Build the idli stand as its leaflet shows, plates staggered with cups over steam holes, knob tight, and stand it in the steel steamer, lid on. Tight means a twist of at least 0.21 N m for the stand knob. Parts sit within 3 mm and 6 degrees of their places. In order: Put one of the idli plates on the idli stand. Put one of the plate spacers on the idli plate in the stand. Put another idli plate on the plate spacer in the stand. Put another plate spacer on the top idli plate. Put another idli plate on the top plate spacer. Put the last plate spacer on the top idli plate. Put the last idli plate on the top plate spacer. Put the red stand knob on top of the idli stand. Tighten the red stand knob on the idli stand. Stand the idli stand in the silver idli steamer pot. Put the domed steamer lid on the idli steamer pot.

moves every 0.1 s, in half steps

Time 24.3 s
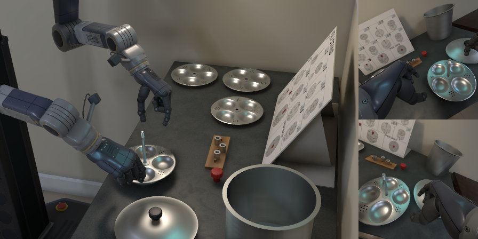C533 R459699492511596527593499463034t515513624i515581625m506543574r490540566l479539560e365663528 L473689542490595472406500533031t515485625i515422626m506457574r490460566l479461560e405664624

R495448485509524494500 L472398511494504501500t500495499i500505499m500500499l500500499
R495460478509524494500 L470396510493504503500t500497500i500503500m500500501l499500500
R496472469508524495500 L473396509495504504500t500495499i500505499m500500499l500500499
R497482460508524495500 L473398509495504504500t500498500i500501500m500500501l500500501e493494422
R497490453509524494500 L473398509495504504500t500496500i500504500m500500499l501500500
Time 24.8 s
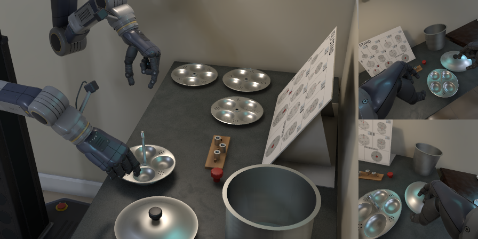C533 R459689485523593530582498443034t514513624i515581625m506543574r490540566l479539560e366663529 L466661545487594467407500536023t515480624i515427625m506457574r490460566l479461559e405664613

R494494449507524493500 L476398508495504504500t500499501i500501501m500500501
R493496448507524493500 L495396508495504504500t500496500i501505500m500500499
R494500449508524495500 L516402505493506503500t500501500i500501500m500500501
R495504447508524495500 L552430500493506503500t499500500
R496506450506524494500 L584466494493504503500i499498500
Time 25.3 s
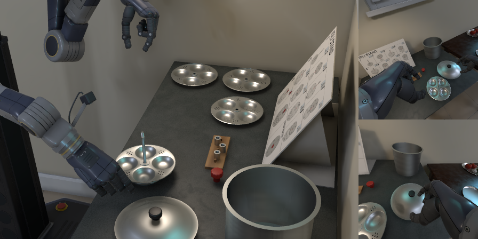C533 R458688470535589531567499426034t514513624i515581625m506543574r490540566l479539560e369664527 L468636546483591462409500541020t515478624i515429625m506457574r490460566l479461559e411654582

R495510466506518494500 L595504492492504505500
R496512483504512498500 L594534491493504503500
R498506496501508498500 L582560490493502503500e518500505
R497500501 L572576491492502502500e508508514
L563586490493502500500e503514521
